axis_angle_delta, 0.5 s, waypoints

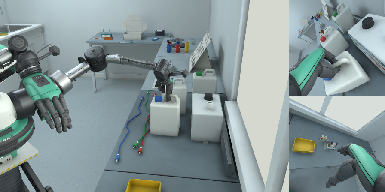R 430 49 1225, 0 0 -100, 100 0 0, 96, tips 15 -12 123, 21 106 124, 4 106 125, -13 107 122, -28 104 102. L 376 689 1034, 0 1 -100, 45 -89 -1, 0, tips 13 -46 122, 19 -52 124, 5 -58 124, -9 -40 60, -21 -40 54. Base. Camera 1068 -302 1600, -59 69 -41, 77 64 -2

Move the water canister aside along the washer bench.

right position: -0.2 -0.1 0.1; rotation: 0.55 -0.83 -0.04 0.1
left position: -2.4 0.6 3.2; rotation: -0.23 0.85 0.47 0.5; thumb: 0.9 -3.8 -2.5; index: 0.0 2.1 -1.1; middle: 0.0 2.2 -1.3; ring: 0.0 -0.1 -0.4; little: 0.0 -0.1 -0.3
base: 0.0 0.0 0.1
